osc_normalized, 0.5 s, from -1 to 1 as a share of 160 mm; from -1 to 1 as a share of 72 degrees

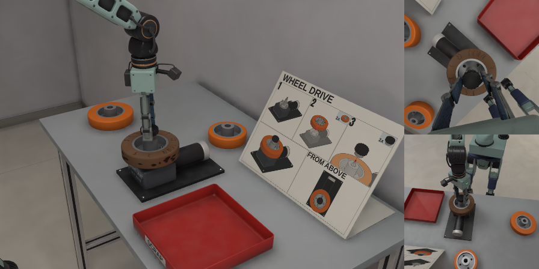R 559 -19 169, 1 -1 -100, -43 -90 0, 53. Base. Camera 236 -1091 779, 36 79 -49, 91 -41 0

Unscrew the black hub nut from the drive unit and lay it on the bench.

[-0.003, 0.002, -0.003, 0.002, -0.003, -0.698, 0.14, 0.000, 0.000, 0.000]
